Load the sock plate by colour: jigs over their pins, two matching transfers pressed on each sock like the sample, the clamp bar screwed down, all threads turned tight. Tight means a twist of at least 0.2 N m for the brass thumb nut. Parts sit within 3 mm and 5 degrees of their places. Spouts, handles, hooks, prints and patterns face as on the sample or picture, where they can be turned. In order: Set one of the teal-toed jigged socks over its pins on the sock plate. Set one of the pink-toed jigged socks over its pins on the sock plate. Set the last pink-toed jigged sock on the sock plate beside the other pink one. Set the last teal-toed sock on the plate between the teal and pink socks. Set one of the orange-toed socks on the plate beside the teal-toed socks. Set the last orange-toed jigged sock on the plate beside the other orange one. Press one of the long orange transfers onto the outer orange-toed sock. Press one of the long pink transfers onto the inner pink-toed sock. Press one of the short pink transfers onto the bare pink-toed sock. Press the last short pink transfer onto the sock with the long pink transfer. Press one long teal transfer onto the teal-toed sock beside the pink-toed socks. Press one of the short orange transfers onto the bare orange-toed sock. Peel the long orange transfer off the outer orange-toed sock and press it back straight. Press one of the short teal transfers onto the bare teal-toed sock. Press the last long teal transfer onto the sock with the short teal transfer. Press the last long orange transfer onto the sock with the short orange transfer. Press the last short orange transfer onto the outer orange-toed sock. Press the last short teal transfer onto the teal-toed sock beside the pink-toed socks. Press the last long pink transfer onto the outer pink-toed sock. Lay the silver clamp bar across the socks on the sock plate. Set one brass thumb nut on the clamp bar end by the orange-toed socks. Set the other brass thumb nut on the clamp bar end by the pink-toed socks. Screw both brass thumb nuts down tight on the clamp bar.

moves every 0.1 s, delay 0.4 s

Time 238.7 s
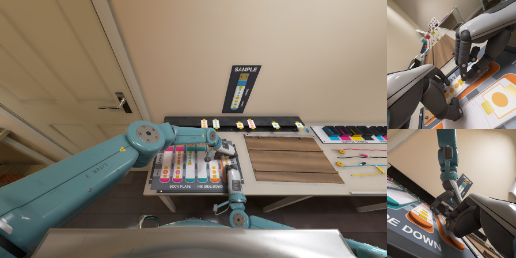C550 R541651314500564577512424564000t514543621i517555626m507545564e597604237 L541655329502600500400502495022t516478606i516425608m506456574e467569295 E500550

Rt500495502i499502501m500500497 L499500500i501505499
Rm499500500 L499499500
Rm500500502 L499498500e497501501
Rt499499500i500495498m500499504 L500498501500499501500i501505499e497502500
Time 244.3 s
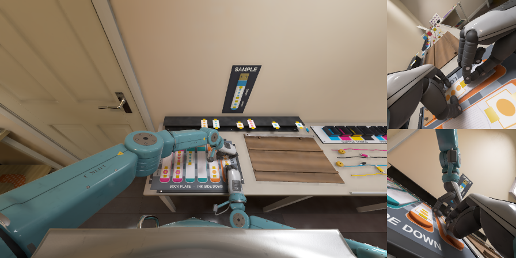C550 R541651314500564577512424564000t515543620i519554626m506544564e597604237 L542656329501600500401501490014t517473605i517432607m506456569e467574292 E500550

Rt500501499i500496498m500500497
Rt500494502i499503501m500500497
Rm500500501
Ri499502501m500500503
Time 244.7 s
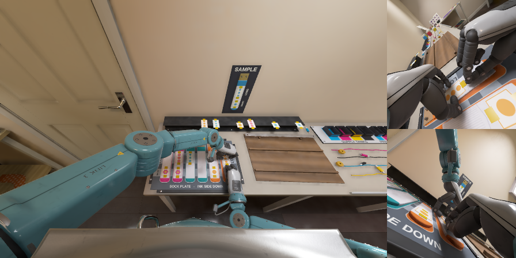C550 R541651314500564576512424564000t514544620i520551625m506545565e597604237 L542656329501600500401501490014t517473605i517432607m506456569e467574292 E500550

Rt501500500i500495498m500499504
Rt501506499i501489496m500500501
Rm500500498
Rt501501500i500496498
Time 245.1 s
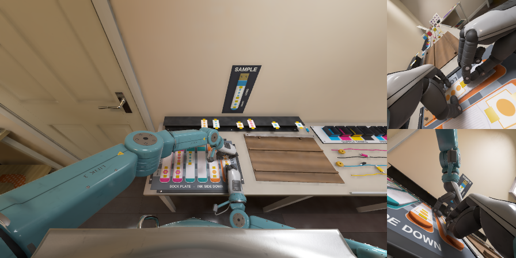C550 R541651314500564577512424564000t514543620i519555626m506545565e597604237 L542656329501600500401501490014t517473605i517432607m506456569e467574292 E500550

Rt500495502i498502501m500500497
Rm500500501 Lt500498501i500503500m500500499
Rm500500502
Rt501500500i501494498m500500503 Lt500498500
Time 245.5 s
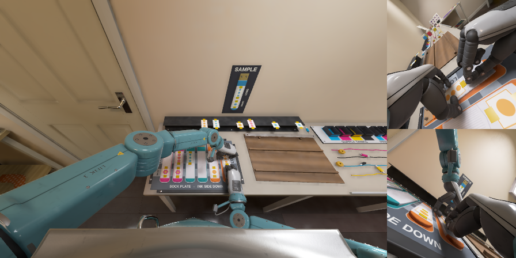C550 R541651314500564576512424564000t514544620i520552625m506544565e597604237 L542656329501600500401501490014t517473605i517432607m506456569e467574292 E500550

Rt501505498i502489495m500500501 Lt500498500m500500499
Rm500500499 L499503499500500500500i500503500
Rt501501499i500496498m500500497
Rt500495502i498502501 L498503499
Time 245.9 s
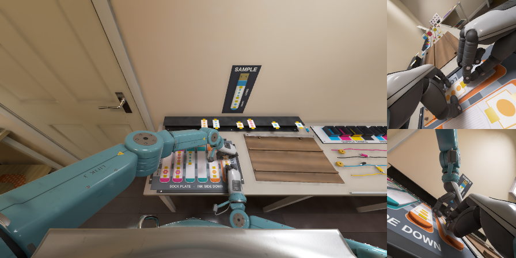C550 R541651314500564577512424564000t514543621i518554626m506544565e597604237 L542656329501600500401501490013t517473605i517433607m507456568e467574292 E500550

Ri498502501m500500501 L497503499500501500500t501498500e498505497
L497503499500502500500e499507496
Rt500501500i500495498m500500503 L496503499500503500500m500499499e499506497
Rt501505498i502490496m500500501 L496503499500503501500e499504498
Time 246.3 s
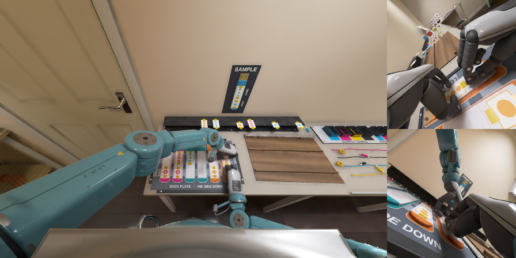C550 R541651314500564577512424564000t514544620i520553625m506544564e597604237 L542656329501600500401501490012t517471605i517433607m507456567e467574292 E500550

Rm500500499 L495503500500503501500t500501500
Rt500500499i500496498m500500497 L495503500t500503501i500501500m500500506
Rt499495502i497502501 Li500501501
Rm500501500 L497503500500501501500t499503502m500500506
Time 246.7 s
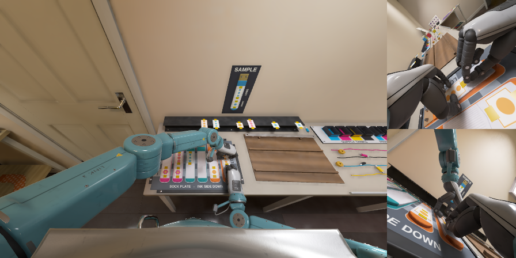C550 R541652314500564577512424564000t515544620i519553625m506544566e597604237 L542656329502600500400502493011t518470605i517433607m506456566e467576291 E500550

Rt499496501i499500500m500500503 Lt499503502m500501504
Rt500501499i501493497
R500500500t501505498i502490496m500499500 L500500500500500500500
Rm500500498
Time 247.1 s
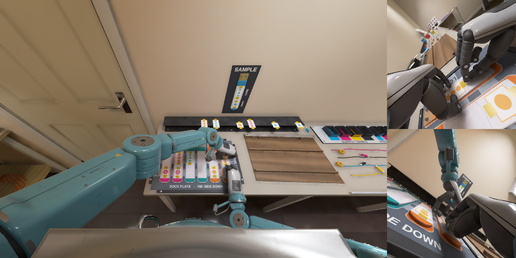C550 R541651314500564577512424564000t515543620i519554626m506544564e597604237 L541656329502600500400502495012t518471606i517432607m507456571e466576291 E500550

Rm500500497 Lt500502501i500502500
Rm500501498
Ri500494497 Lt500502500
Rt500501499i499496498m500501498
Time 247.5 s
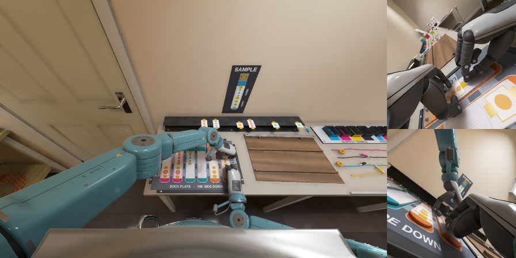C550 R541651314500564576512424564000t514543620i520552625m506544566e597604237 L542655329501600500400501495013t517473607i517433608m507457574e467576291 E500550

Rt499495501i498503501
Rt499494501m500499501
Rm500499504 Lt501500500
Rt501501501i500496499m500499505 Li500500499
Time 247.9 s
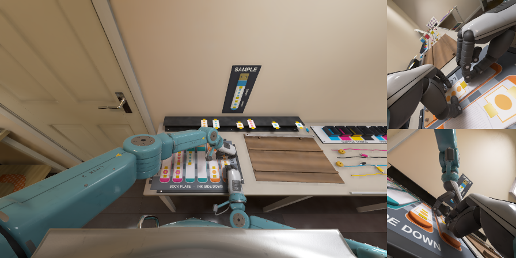C550 R541651314500564576512424564000t514544620i521551625m506545563e597604237 L541655329501600500400501495014t517474607i517434608m507457574e467576291 E500550

R500501500t501507499i501490496m500500502 Lt500499500
Rt502508499i501489496m500500499 Lt500499500
Rt501503500i500495498m500500497
Rt500497501i498501500
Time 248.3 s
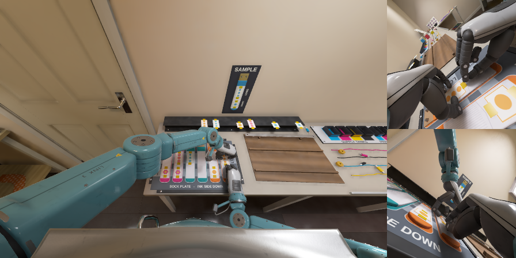C550 R541651314500564577512424564000t514542620i519554626m506544566e597604237 L541655329501600500400501495014t517474606i517434608m507457574e467576291 E500550

R500499501i498501500m500500501 L500499500
R500498499i499500500 L500498500i500499500
R500497497m500500503 L500497500
R500497493t501499501m500500502 L500497497t500495500i500504501
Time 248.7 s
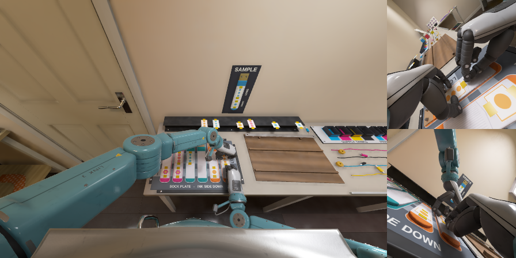C550 R541651314500564576512424564000t514543621i519552625m506544564e597604237 L541655329501600500400501495013t518473606i517434607m507457574e467576291 E500550

R500498488t501504499i500494498m500500502 L500498494e491503502
R499499486t502509497i502490496m500500499 L500499492e490504501
R499501487i502490496m500500498 L500500491t500501499i500501499e490504501
R500503490t501501500i500498500m500500497 L500500490t500499499i500503498m500500498e490503502
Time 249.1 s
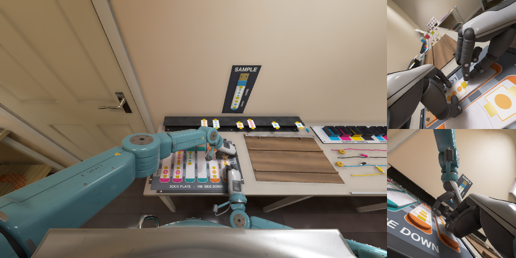C550 R541650313500565576512424564000t514541622i518553625m506544567e598604236 L541654329501600500400501495012t517472606i517434607m507457575e465576292 E500550

R500504495t500498501i498502501 L499500489500499500500t500499500i500501500m500499500e489503501
R500504499m500500501 L499500489t500501500i500502500e490503501
R500505500m500500502 L499500490t500500501i500500501e492504500
R500506500t501503499i500494498m500500503 L500501492t500499500i500501500e494505499
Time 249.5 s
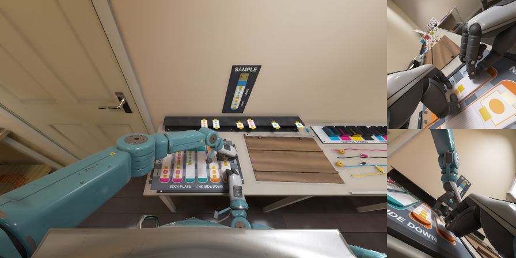C550 R541650308500565576512424564000t514543621i521551625m506544566e598603234 L541654326501600500400501495007t518469606i518437608m507457574e462577293 E500550

Rt501506497i501489495m500500501 L500502496t501496499i501503499m500500498e497505498
R500504501t501505498m500500498 L500502498t500499500i500499500m500501500e498505497
L500502500i500499500e499504497
Rt501496501i500498499m500500497 Le500503498
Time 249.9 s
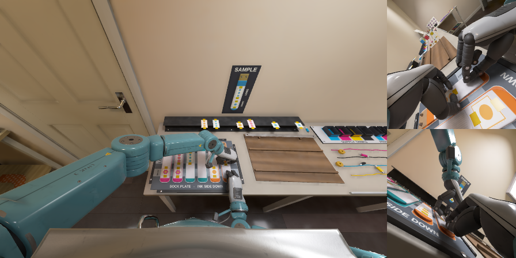C550 R541652307500564577512424564000t514544621i518554626m506544566e598604233 L541654322501600500400501494007t517469606i518439608m507456574e458578293 E500550

Rt500493502i499500500
Rm500500501
Rt501497501i501494499m500500503
Rt501502499i502489496m500500502
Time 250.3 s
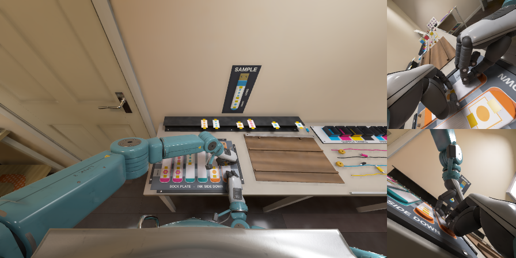C550 R541652307500564577512424564000t514547620i519553625m506544565e597604233 L541655321501600500400501494004t518467606i518439608m507457574e457580292 E500550

Rm500501499
hold
R500503500t500498500i499495498m500500497 L501500499
Rt500492502i498502501m500500498
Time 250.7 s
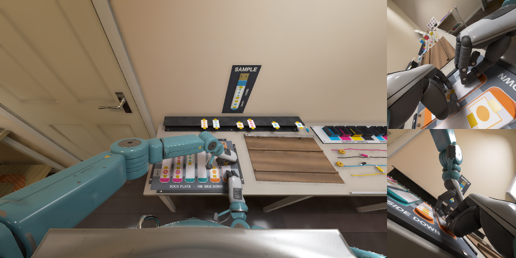C550 R541652307500564577512424564000t514546619i519554626m506544566e597604233 L541655321501600500400501494005t518467606i518439608m507457574e457581292 E500550

R500504500m500500501 L501501500
R500505500t500496501i500496499m500500503 L500502500
Rt501500500i501490496m500500502 L500503500
R500505500m500500499 L500503500
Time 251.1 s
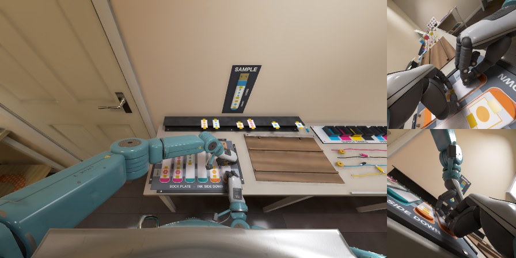C550 R541652307500564577512424564000t514547618i520553625m506545564e597604233 L541655320501600500400501494005t518467606i518439608m507457574e457581292 E500550

Rt500493503i500499500m500500497 L500503500
Rt500490503i499502501m500500499
Rm500500502
Rt500492503i499498500m500499504
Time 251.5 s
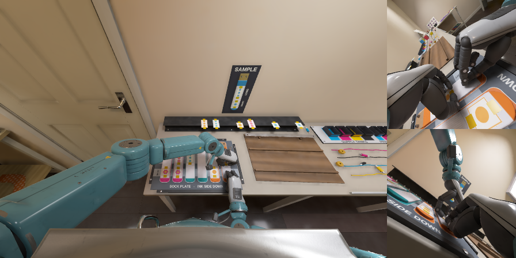C550 R541652307500564577512424564000t514548618i521552625m506545565e597604233 L541656320502600500400502494005t518467606i518439607m507457574e458581292 E500550

Rm500500501
Rt500493503i500497499m500500501 Li499499501
Rt500497501i501492496 Lt500495501i500504501
Rt501500500i502490495m500500499 Lt500499501
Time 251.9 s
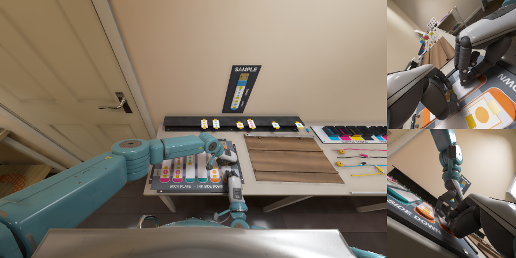C550 R541652307500564577512424564000t514547618i520556627m506545565e597604233 L541656320502600500400502494004t518467606i518439607m507457574e458581291 E500550

Rt500497502i500494498m500500497 Lt501500500i500505500
Rt500490504i498502502 Lt500499499i500501499
R501504501m500500499 Lt500497498i500502498m500499498
Rm500500502 Lm500500497
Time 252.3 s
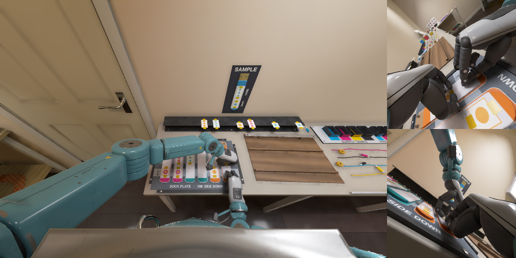C550 R541652307500564577512424564000t514548618i520553626m506544566e597604233 L541655320502600500400502494004t517467607i518440608m507457574e458581292 E500550

Rt500494502i501494498m500500503 Lm500500497
Rt501499500i502489496m500500502 Lm500500497
Rm500500499
Rt500492503i499499500m500500497 Lm500500497
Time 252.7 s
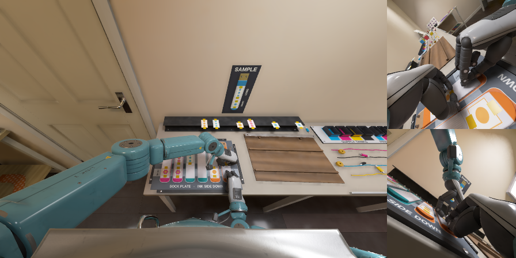C550 R541652307500564577512424564000t514548618i519556627m506544564e597604233 L541656320502600500400502494004t517467606i518441607m507456573e458581292 E500550

Rt499489503i497503501m500500498
Rt500495503i498497499m500500501 Lm500500497
Rt501500501i500489495m500500501
Rt501502501i500488495m500501500
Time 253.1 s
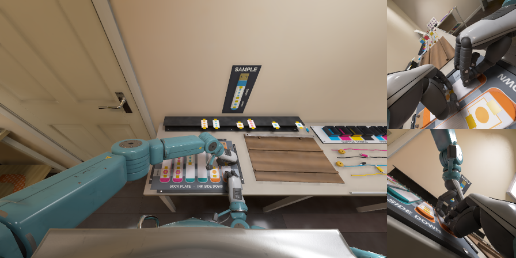C550 R541653307500564576512424564000t514548617i522552626m506544565e597604233 L541656320502600500400502494004t517467606i518441607m507456570e458581292 E500550

Rt502502501i500489495m500500499
Ri499489496m500500498
Rt502501501
Rt502499502i498491496
